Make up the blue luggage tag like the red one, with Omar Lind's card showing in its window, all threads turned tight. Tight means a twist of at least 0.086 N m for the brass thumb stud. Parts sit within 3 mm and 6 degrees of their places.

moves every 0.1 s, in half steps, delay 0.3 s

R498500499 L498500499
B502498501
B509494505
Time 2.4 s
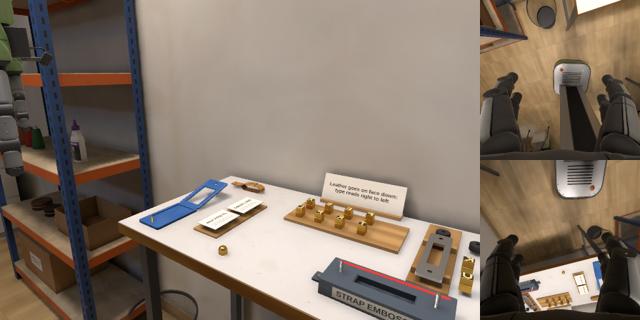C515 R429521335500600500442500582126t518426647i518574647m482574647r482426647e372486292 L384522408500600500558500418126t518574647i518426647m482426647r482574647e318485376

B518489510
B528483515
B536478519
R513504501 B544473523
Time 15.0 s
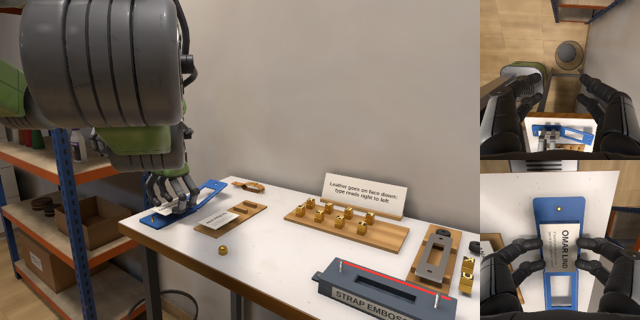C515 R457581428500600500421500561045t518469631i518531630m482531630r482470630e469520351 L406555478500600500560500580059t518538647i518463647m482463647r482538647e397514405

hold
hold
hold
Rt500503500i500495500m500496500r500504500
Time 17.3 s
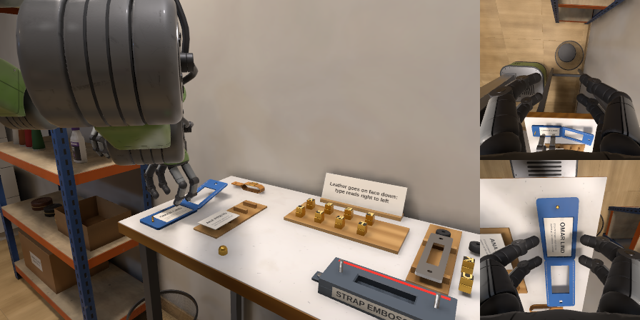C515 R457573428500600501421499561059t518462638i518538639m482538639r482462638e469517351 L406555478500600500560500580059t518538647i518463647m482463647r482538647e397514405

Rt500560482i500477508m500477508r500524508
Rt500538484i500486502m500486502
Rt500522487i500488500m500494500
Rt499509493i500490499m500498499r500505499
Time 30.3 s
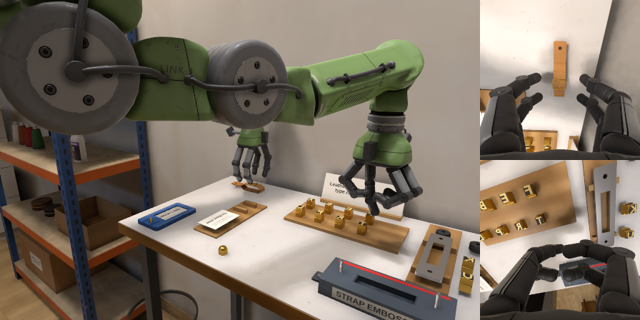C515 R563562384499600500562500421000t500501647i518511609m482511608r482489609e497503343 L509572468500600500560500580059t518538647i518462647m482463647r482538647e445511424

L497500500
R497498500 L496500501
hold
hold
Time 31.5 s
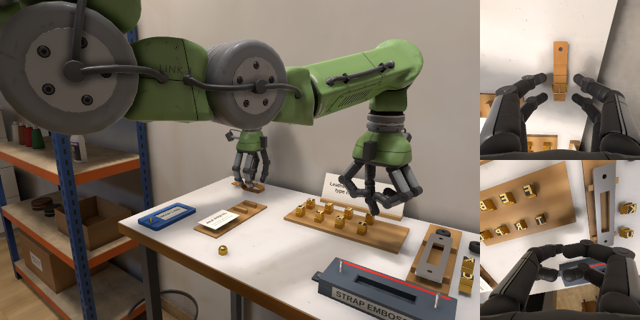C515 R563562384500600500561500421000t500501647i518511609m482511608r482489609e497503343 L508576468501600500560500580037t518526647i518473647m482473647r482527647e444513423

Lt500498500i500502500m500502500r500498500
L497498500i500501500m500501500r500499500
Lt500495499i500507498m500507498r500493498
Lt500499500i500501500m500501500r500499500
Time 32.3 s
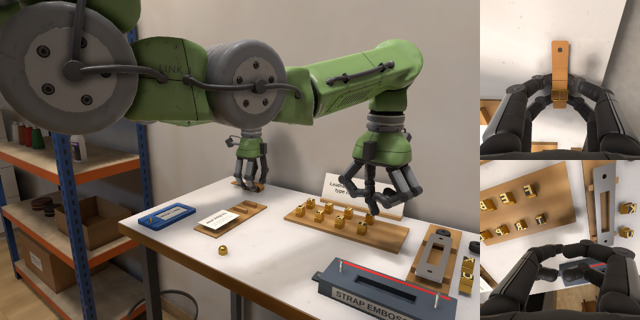C515 R563562384500600500561500421000t500501647i518511609m482511608r482489609e497503343 L508580468501600500560500580012t518514646i518486646m482486646r482514645e444514423

Lt500492497i500513495m500513495
Lt500494498i500512495m500512495r500488496
Lt500495498i500511495m500511495r500490496
Lt500496499i500510496m500510496r500491497
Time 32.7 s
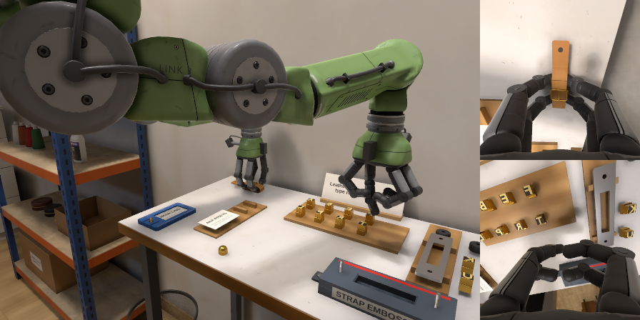C515 R563562384500600500561500421000t500501647i518511609m482511608r482489609e497503343 L508580468501600500560499580007t518510645i518487646m482487646r482513645e444514423

Lt500497499i500508497m500508497r500492497
Li500507497r500493497
Lt500498499m500507497r500494498
Lt500499500i500506498m500506498r500495499
Li500505498m500505498
L499496499r500496498
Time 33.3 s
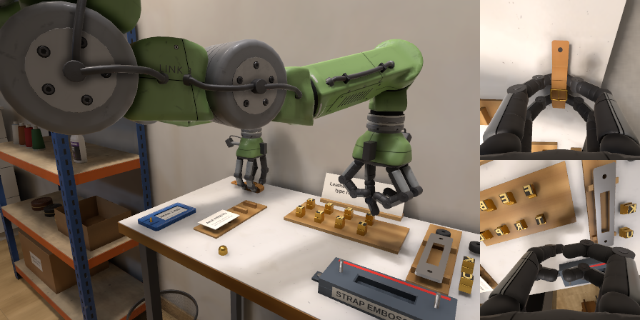C515 R563562384500600500561500421000t500501647i518511609m482511608r482489609e497503343 L508580468501600500560499580007t518510645i518487646m482487646r482512645e444514423

L497482497i500504498m500504498r500497498
L492462494500504500500t500499500i500503499m500503499r500498499
L474444477500518500500
L454438458500534500500i500504498m500504499r500497499
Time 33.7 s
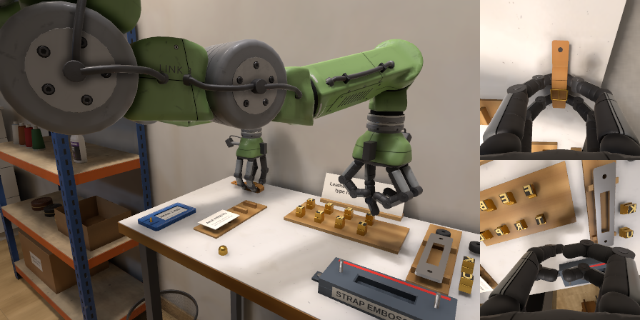C515 R563562384500600500561500421000t500501647i518511609m482511608r482489609e497503343 L508580468501600500560500580008t518511645i518487646m482487646r482512646e444514423

L431448438500546500500t500498499
L418466424499554501500i500503499m500503499r500498499
L409484417500556503500t500499499
L409494417500554503500t500498499i500504499r500497499
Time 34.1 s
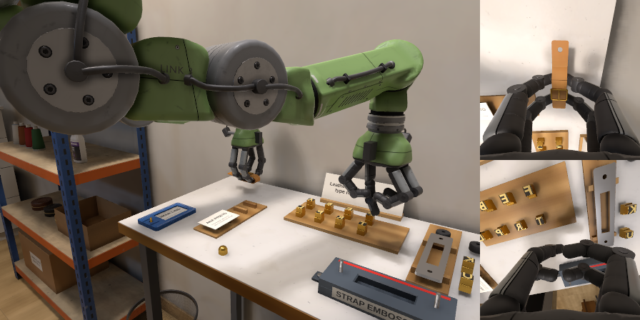C515 R563562384500600500561500421000t500501647i518511609m482511608r482489609e497503343 L505572465501600500567499574009t518511646i518487646m482487646r482513645e439515419

L409500417497552503500t500497499i500505498m500505498r500496499
L409502415497554503500t500495498i500507497m500507497r500494498
L409502415498554504500i500508497r500493498
L408500416500554503500t500496499m500508497
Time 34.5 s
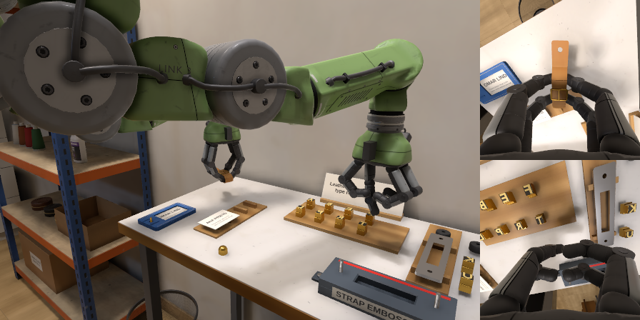C515 R563562384500600500561500421000t500501647i518511609m482511608r482489609e497503343 L488565449502600501589498545009t518512645i518487646m482487646r482513645e422521406

L408500416499554501500
L408502416499552501500
L411508416500554503500t500497499i500506498m500506498r500494498
Re500498500 L412518418498554504500t500498499i500505498m500505498r500496498e397496461
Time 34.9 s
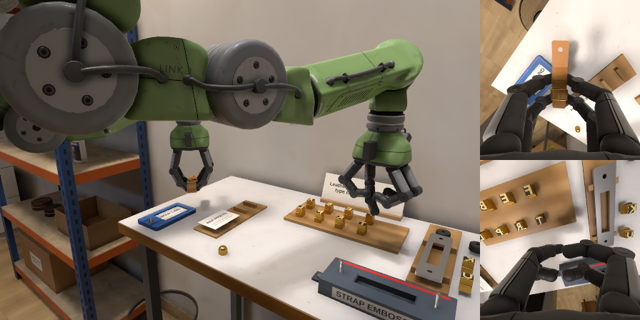C515 R563562384500600500561500421000t500501647i518511609m482511608r482489609e497503343 L468565429501600500600499503008t518511645i518487646m482487646r482512646e401522393

L419530425497552503500t500499500i500504499m500504499r500497499
L432538437499546501500i500503499m500503499r500498499
L451536455499536501500
L469530472499522501500t500499500i500502499m500502499r500499500
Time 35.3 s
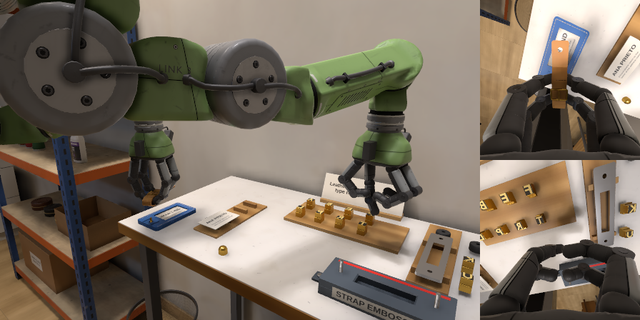C515 R563562384500600500561500421000t500501647i518511609m482511608r482489609e497503343 L452566414501600501595499469008t518511645i518487646m482487646r482512646e379520383

L485518486499510501500t500501500i500501500m500501500r500499500
L493506495m500500499r500501500
Li500499500m500499500
hold
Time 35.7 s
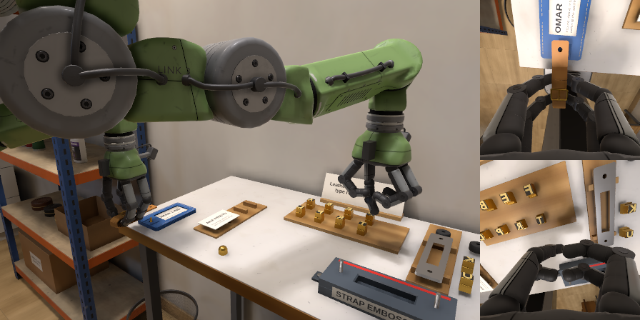C515 R563562384500600500561500421000t500501647i518511609m482511608r482489609e497503343 L439573403500600500582500443009t518512646i518487646m482487646r482512646e365520380

Re499490499 L499500499t500496499i500504499m500504499r500497499e500490500
L501508499503502503500t500495498i500507497m500507497r500494497e503496506
L503516497504504504500i500508497m500508497r500493498
L501522499503504503500i500507498m500506498r500494499
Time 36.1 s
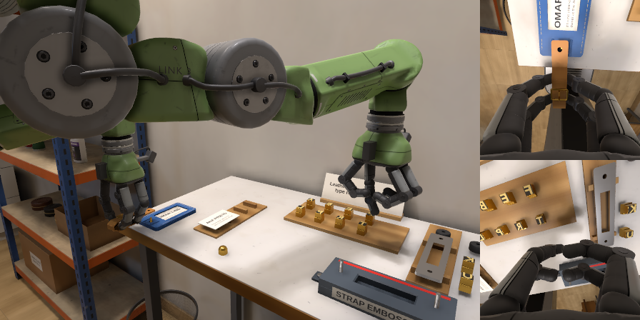C515 R563562384500600500561500421000t500501647i518511609m482511608r482489609e497503343 L438574402500600499581500441011t518513646i518486646m482486646r482513646e365520380

L500520500t500497499i500506498r500495499
L499518499
L500514500t500498499i500504498m500504498r500497498
L504508507t500499500i500503499m500503499r500498499
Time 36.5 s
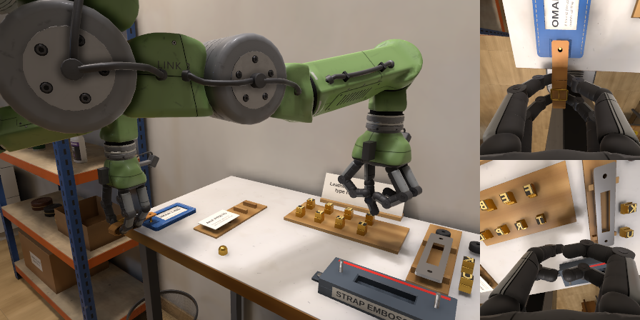C515 R563562384500600500561500421000t500501647i518511609m482511608r482489609e497502343 L438577402497600501579503439009t518511645i518487646m482487646r482513645e366520381

L509502516i500502499m500502499r500499499
L516498521i500503499m500503499r500498499
L516498521
L515498519m500502499
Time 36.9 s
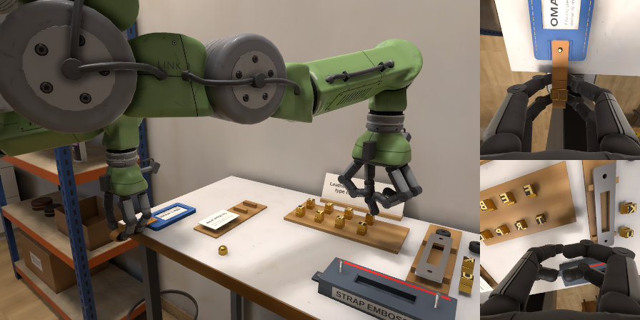C515 R563562384500600500561500421000t500501647i518511609m482511608r482489609e497502343 L439581402497600501579503439009t518512646i518487646m482487646r482513646e366521381

L513500518i500502499r500499500
L507500510t500499499
hold
hold
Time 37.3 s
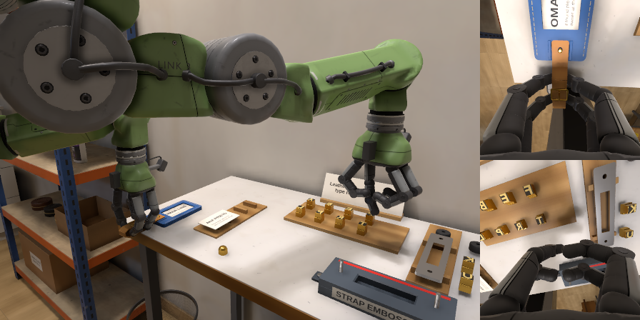C515 R563562384500600500561500421000t500501647i518511609m482511608r482489609e497502343 L442581407497600501579503439009t518512646i518487646m482487646r482513645e371522381

Lt500497499i500505498m500505498r500496498
Lt500495498i500508497m500507497r500493497
Lt500494498i500509497m500509497r500492497
Lt500495498
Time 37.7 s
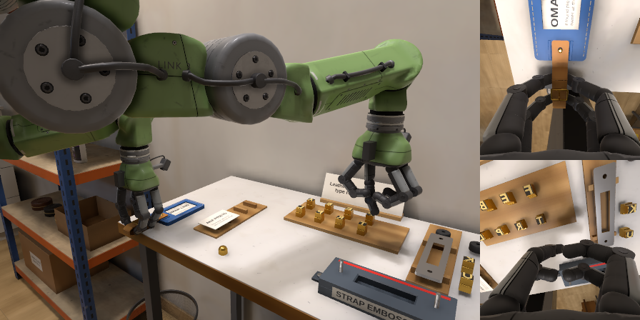C515 R563562384500600500561500421000t500501647i518511609m482511608r482489609e497502343 L443581408497600501579503439009t518512646i518487646m482487646r482513646e373523381

Lt500501499i500503498m500503498r500498498
Lt500510501i500492500m500492500r500508501
Lt500516502i500485501m500485501r500515502
Lt500515502i500484502m500485502r500515502
